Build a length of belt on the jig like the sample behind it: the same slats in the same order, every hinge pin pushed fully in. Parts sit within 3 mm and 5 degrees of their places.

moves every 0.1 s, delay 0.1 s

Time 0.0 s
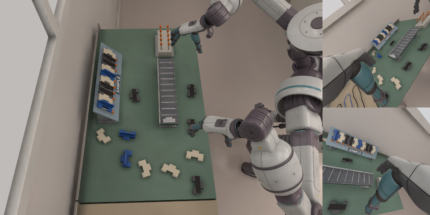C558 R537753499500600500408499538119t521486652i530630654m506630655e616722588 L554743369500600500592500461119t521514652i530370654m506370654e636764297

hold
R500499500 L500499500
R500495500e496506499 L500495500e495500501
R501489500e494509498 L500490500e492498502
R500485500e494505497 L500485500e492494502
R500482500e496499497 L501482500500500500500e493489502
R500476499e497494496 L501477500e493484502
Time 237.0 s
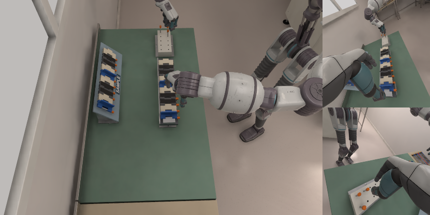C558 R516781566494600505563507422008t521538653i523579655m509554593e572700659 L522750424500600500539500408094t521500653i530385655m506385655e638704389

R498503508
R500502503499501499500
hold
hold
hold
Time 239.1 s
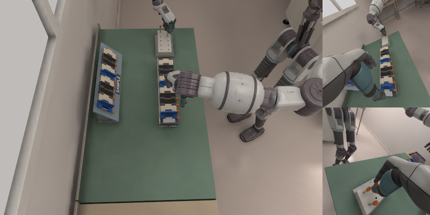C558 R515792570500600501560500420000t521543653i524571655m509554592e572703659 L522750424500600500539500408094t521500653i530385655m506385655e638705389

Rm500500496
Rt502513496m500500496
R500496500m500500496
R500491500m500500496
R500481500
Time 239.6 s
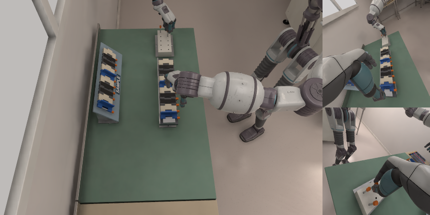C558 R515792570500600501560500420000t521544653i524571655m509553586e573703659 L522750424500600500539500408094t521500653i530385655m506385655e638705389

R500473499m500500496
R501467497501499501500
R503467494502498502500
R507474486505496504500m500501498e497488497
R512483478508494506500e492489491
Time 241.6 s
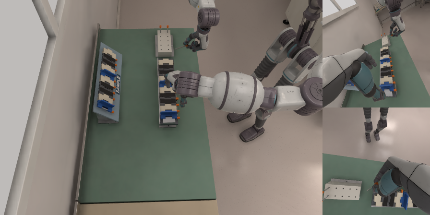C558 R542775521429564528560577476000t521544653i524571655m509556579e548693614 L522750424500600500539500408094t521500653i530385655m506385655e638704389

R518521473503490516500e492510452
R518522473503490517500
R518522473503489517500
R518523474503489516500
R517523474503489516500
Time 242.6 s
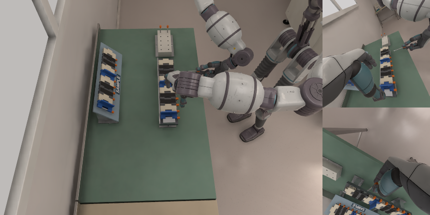C558 R557795492401511502511599499000t521544653i524571655m509556579e547710562 L522750424500600500539500408094t521500653i530385655m506385655e638704389

R500507495501498503500
R499503498500499501500
R500502500
hold
hold
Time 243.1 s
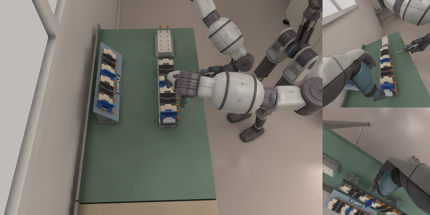C558 R557798489400504498504600501000t521544653i524571655m509556579e549712557 L522750424500600500539500408094t521500653i530385655m506385655e638704389

hold
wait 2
R497500500
R494500500
R489499499500500501500
R485499498
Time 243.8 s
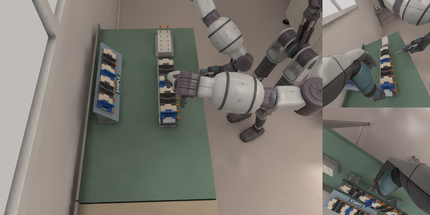C558 R556798489400504498504600501000t521544653i524571655m509556579e548711558 L522750424500600500539500408094t521500653i530385655m506385655e638704389

R483499498500500501500
R484500499
R487500500
R489500500
R490499500
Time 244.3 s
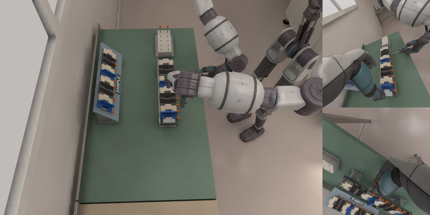C558 R549797488400503498503600501000t521544653i524571655m509556579e548709560 L522750424500600500539500408094t521500653i530385655m506385655e638704389

R492499500
R494500499
R496500499
R498500500
hold
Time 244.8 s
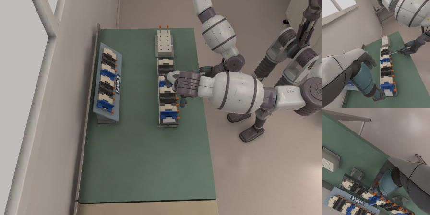C558 R545797488400503498503600501000t521544653i524571655m509556579e547708561 L522750424500600500539500408094t521500653i530385655m506385655e638704389

hold
hold
hold
R497500500
R493500500500501501500
R486500500
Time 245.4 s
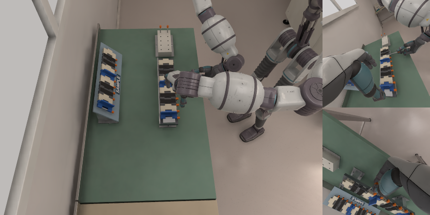C558 R544797488400503498503600501000t521544653i524571655m509556579e547708562 L522750424500600500539500408094t521500653i530385655m506385655e638704389

R481500499500500500500
R476499499e497491507
R476500500e497491507
R479500500
R483499500t503510497i502490496
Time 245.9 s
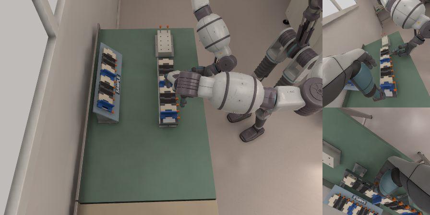C558 R533797488400502498502600501000t521544653i524571655m509556579e546706564 L522750424500600500539500408094t521500653i530385655m506385655e638704389

R488499499t501503499i501497499
R492500500t500499500i500501500
hold
R500501500t500499500
R503501500t500499500i500501500
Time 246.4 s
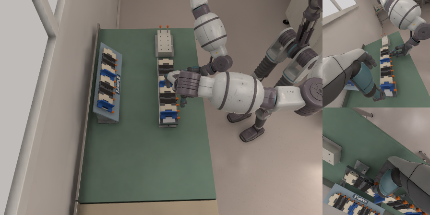C558 R529797488400502498502600501001t521543653i524573655m509556579e546704566 L522750424500600500539500408094t521500653i530385655m506385655e638704389

R506501500t500497500i500503500
R510500500t500495500i499505500
R513499500t500497500i499503500
R513494499t500498500i499503500m500501504
R511490498m500498508
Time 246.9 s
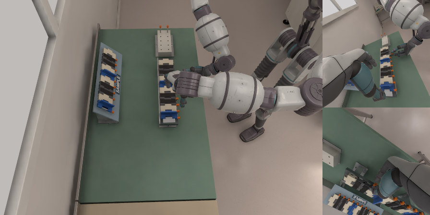C558 R533797488400503498503600501008t521538653i524577655m509556579e546705565 L522750424500600500539500408094t521500653i530385655m506385655e638704389

R507487499m500496508
R503488500i500501500m500498507
R497492500t500499500m499502504
R492497500m499502504
R486501500m500500503e499496502
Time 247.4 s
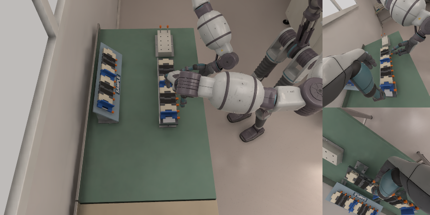C558 R535792487400503498503600501008t521538653i523579655m509555589e546703565 L522750424500600500539500408094t521500653i530385655m506385655e638704389

R484502499m500500502e499496502
R486502499m500500502e500497502
R491502500
hold
Ri499503501
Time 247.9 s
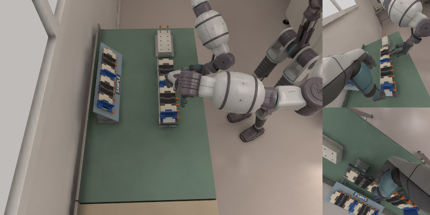C558 R531793487400503498503600501008t521538653i524577654m508555592e546702566 L523750424500600500539500408094t521500653i530385655m506385655e639704389

hold
R492500500i499504501
Ri499505502
hold
Ri499506502
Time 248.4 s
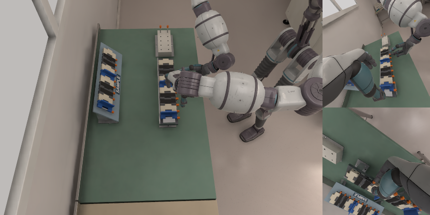C558 R531793487400504498504600501008t521537653i524577654m508555593e545702566 L523750424500600500539500408094t521500653i530385655m506385655e638704389

R494500500
R497500501
R501499503500501499500i499506501
R504496507500503497500
R505491513500505493500i500501500
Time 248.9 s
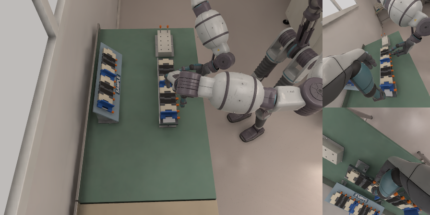C558 R531792488400505499505600501010t521537653i523582656m508555593e545702567 L522750424500600500539500408094t521500653i530385655m506385655e638704389

R503487519501507490500i500497499
R497486525500509487500
R491487529500510484500i500497499
R487489532499511483500
R486491533497511483500i500499500e501487544
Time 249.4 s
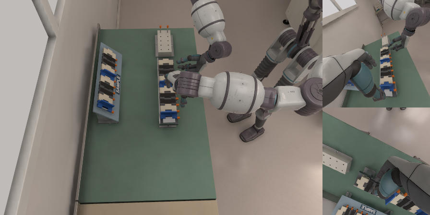C558 R530787500404526513526596499009t521537653i523579655m508555593e544697580 L522750424500600500539500408094t521500653i530385655m506385655e638704389

R487493534496511483500
R487493535496511484500
R486494535496512484500
R485495535496512483500
R485495534496511483500
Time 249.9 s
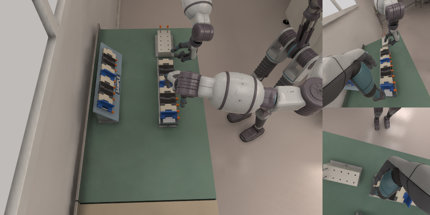C558 R524785518421554528552584485009t521537653i523579655m508555593e546692603 L522750424500600500539500408094t521500653i530385655m506385655e639704389

R485495535496511484500e510496538
R485495535495511484500e511497537
R485494535493511485500e513499537
R485496536492511486500e515502538
R485496537491511487500e516503539
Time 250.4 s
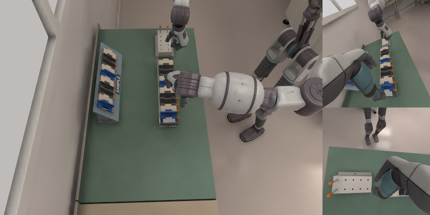C558 R518783537446577535569564466009t521537653i523579655m508555593e551691623 L522750424500600500539500408094t521500653i530385655m506385655e639704389

R485496537489510487500e518504538
R486496537488510488500e519505537
R485494537488511489500e520504535
R486498538488511488500e518506530
R486498538488511488500
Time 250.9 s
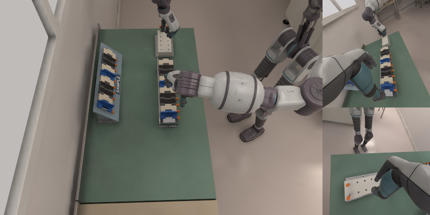C558 R511782556471592525572538442009t521537653i523579655m508555593e560693643 L522750424500600500539500408094t521500653i530385655m506385655e638704389

R485496537488511489500
R486498537488510489500
R487498535488510490500
R489500530490509492500
R491503524492507494500e507502509
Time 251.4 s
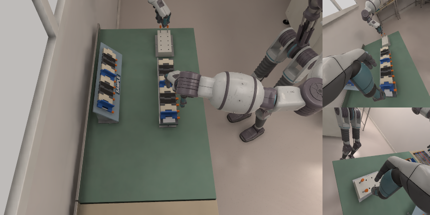C558 R505780574494600507564509424009t521537653i523579655m508555593e569697655 L522750424500600500539500408094t521500653i530385655m506385655e639704389

R494504515495504496500
R497503508497502498500
R499501502499501499500
hold
hold
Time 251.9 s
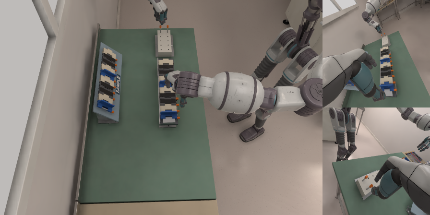C558 R503782579500600500560500420009t521537653i523579655m508555593e571698658 L522750424500600500539500408094t521500653i530385655m506385655e638704389

hold
hold
R501504500
R501507500
R502513499
R502517499
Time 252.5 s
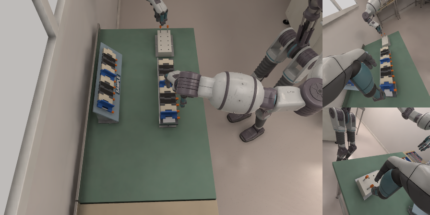C558 R503784579500600500560500420009t521537653i523579655m508555593e571699658 L522750424500600500539500408094t521500653i530385655m506385655e638705389

R502519499500499499500
R501516499i500498500
R500511499500500500500t500503500i501495500
R500506500i501495500
R500503500i501495500
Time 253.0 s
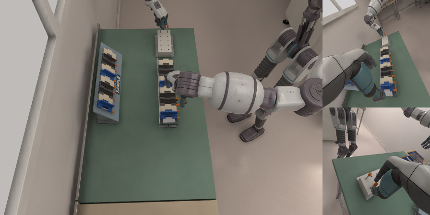C558 R504791578501600500560500420006t521539653i524576655m508555593e570702656 L522750424500600500539500408094t521500653i530385655m506385655e638705389

Rt500503501i500495500
Ri500495500
Rt500504500i500495500
Rt500503499i500497499
Rt501509497i502492497m500499497
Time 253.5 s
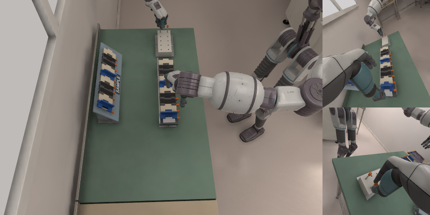C558 R504792578500600500560500420001t521541654i524570656m508555593e570702656 L522750424500600500539500408094t521500653i530385655m506385655e638705389

Rt501514496i502487495m500499496
Rt502515495i503485494
R500499500t502515495m500500496
R500495500m500500496
R500490500i502485495m500500496
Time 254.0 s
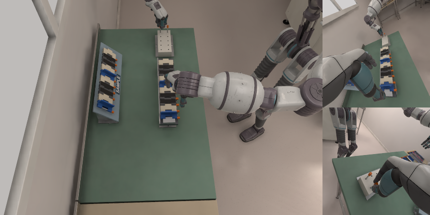C558 R504792578500600500560500420000t521543653i525569655m508554589e570702656 L522750424500600500539500408094t521500653i530385655m506385655e638705389

R500481500m500500496
R500473500e503488504
R501468498501499501500m500500496
R504468494502498502500
R510478487505496504500m500501497
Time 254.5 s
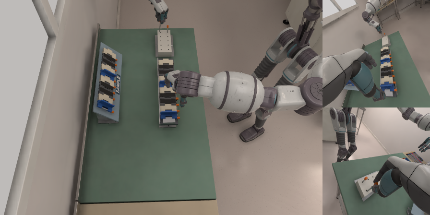C558 R504781578500600501561501420000t521543653i525569655m508554583e571698658 L522750424500600500539500408094t521500653i530385655m506385655e639704389

R514487479507494507500
R519496471509492510500
R523503467511490511500m500501499e492492491
R525505465511489512500e489492487
R524505465511490513500e488494485
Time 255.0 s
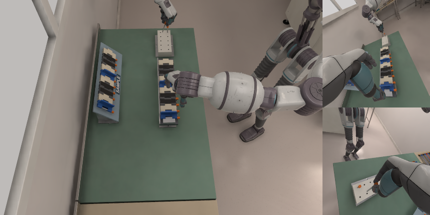C558 R513776566482597515569523431000t521543653i525569655m508556579e570694657 L522750424500600500539500408094t521500653i530385655m506385655e638704389

R525506466511490513500e486496482
R525506466511490512500e484496478
R525505466510490512500e482496474
R524505466510489513500
R525507467510489513500
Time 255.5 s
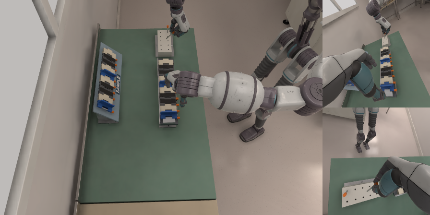C558 R523778550459587526571549449000t521543653i525569655m508556579e562692646 L522750424500600500539500408094t521500653i530385655m506385655e638704389

R525506467509490514500
R525506467507490515500t504514496
R525507468507490515500e482500460
R525507468506490515500e483500457
R524506468505490516500e484502454
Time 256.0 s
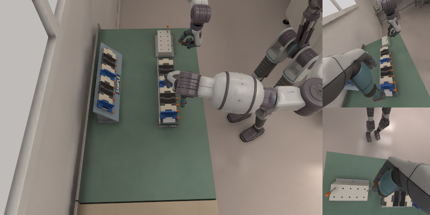C558 R536781532431566528561575473000t522543653i525569655m508556579e552692627 L522750424500600500539500408094t521500653i530385655m506385655e638705389

R525508468505489516500e485506452
R525508469505489516500e486509448
R524507468505490516500e489509444
R524509469505490516500e492511441
R522511471504490516500e495514442
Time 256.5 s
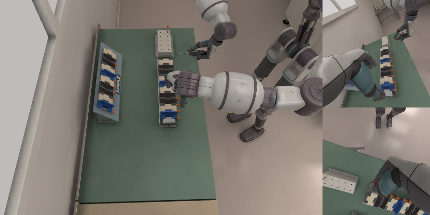C558 R548784515410541518539591490000t522543653i525569655m508556579e545695601 L522750424500600500539500408094t521500653i530385655m506385655e638704389

R521516473504490516500e498518444
R519521476503490516500e501522447
R515523479502490516500e504522452
R510525485501491513500e505521462
R505522489501493510500
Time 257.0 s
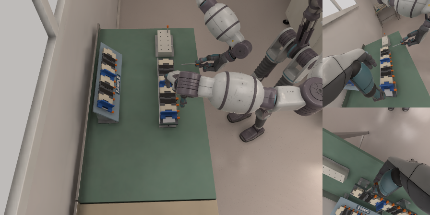C558 R557792501401513503513599500000t522543653i525569655m508556579e545704573 L522750424500600500539500408094t521500653i530385655m506385655e638704389

R501515493500496506500
R499509497500498503500
hold
hold
R500500500
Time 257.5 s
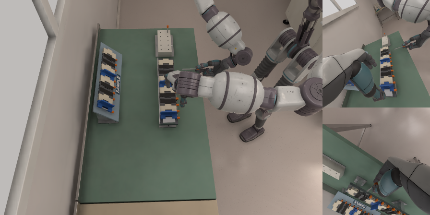C558 R557797499400504497504600500000t522543653i525569655m508556579e547710564 L522750424500600500539500408094t521500653i530385655m506385655e638704389

hold
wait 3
R498500500
R494500499
R489500498
R485500498
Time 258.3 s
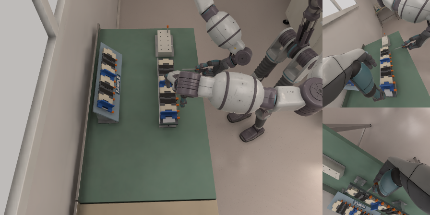C558 R556797499400505498505600500000t522543653i525569655m508556579e547710565 L522750424500600500539500408094t521500653i530385655m506385655e638704389

R483500498
R483500498
R486500498
R489500499500500500500
R491500500
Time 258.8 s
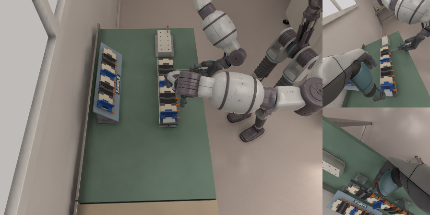C558 R548797497400504498504600500000t522543653i525569655m508556579e546707568 L522750424500600500539500408094t521500653i530385655m506385655e638704389

R492500500
R494500500
R496500500
hold
hold
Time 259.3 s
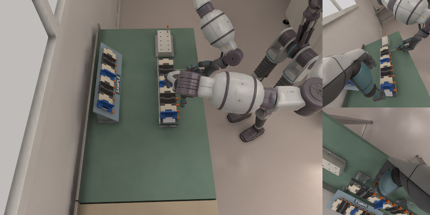C558 R544797497400504498504600500000t522543653i525569655m508556579e546706569 L522750424500600500539500408094t521500653i530385655m506385655e638704389

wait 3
R497500500
R493500500
R486500500
R481500500e499493504
R477500500e499492505
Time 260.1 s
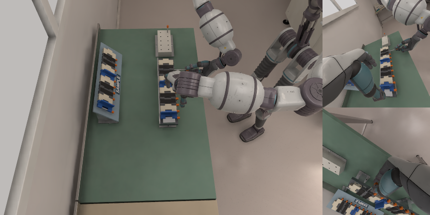C558 R542797497400504498504600501000t522543653i525569655m508556579e545706570 L522750424500600500539500408094t521500653i530385655m506385655e638704389

R476499500e499493506
R479500500e499495507
R482500500500500500500t503511497i502489496e499496505
R488500499t501504499i500496499
R493500499t500499500i500501500
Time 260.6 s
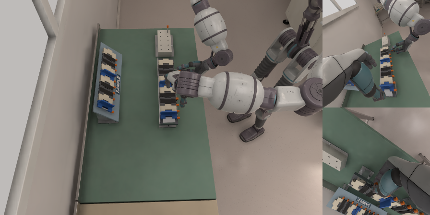C558 R530797497400504498504600501000t522543653i525569655m508556579e545702573 L522750424500600500539500408094t521500653i530385655m506385655e638704389

R497500500
Rt500499500
R503500500t500499500i500501500
R506501500t500497500i499503500
R510500500t500494500i499508499m500499503
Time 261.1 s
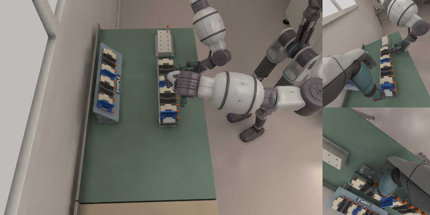C558 R529797497400504498504600500002t522541653i525572655m508556579e545702574 L522750424500600500539500408094t521500653i530385655m506385655e638704389

R513499500t500495500m500499504
R513494499t500498500i499505500m500499509
R512489499t500501500m500500505
R507486499m500500503
R503488500i500499500m500500503
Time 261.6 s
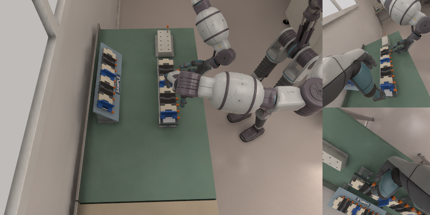C558 R535795497400504498504600501010t522536653i523580655m508555587e545702573 L522750424500600500539500408094t521500653i530385655m506385655e638704389

R497493500
R492498500
R488501500m500500503
R486502500
R489502500m500500503
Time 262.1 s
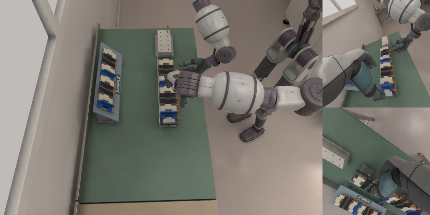C558 R533792497400504498504600500009t522537653i523579655m509555590e544700574 L522750424500600500539500408094t521500653i530385655m506385655e638704389

R492502501
hold
hold
Ri500502500
hold
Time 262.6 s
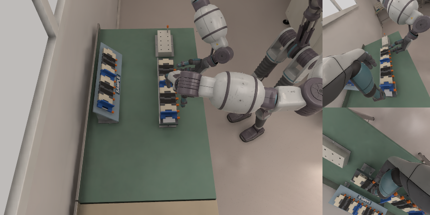C558 R530793497400505498505600501008t522537653i524578655m509554593e544700575 L523750424500600500539500408094t521500653i530385655m506385655e639704389

hold
Ri499502501
R496500500i499503501
R498500500e500497497
R501500501
R505500503500501499500
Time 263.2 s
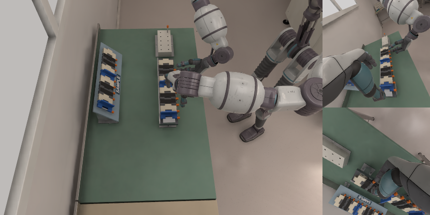C558 R531792497400505498505600500009t522537653i523579655m509555593e544700574 L522750424500600500539500408094t521500653i530385655m506385655e638704389

R509499507500503496500
R509496513500505493500i500499500
R505494519500507490500
R499493524500509487500
R493493527500510484500
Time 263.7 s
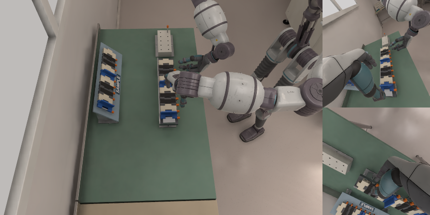C558 R534792503401516506516599500009t522537653i523580655m509555593e544698579 L522750424500600500539500408094t521500653i530385655m506385655e638704389

R491493529499511483500
R490493529499512483500e503486538
R490492530499512483500
R490491529499511483500
R491493530497511483500
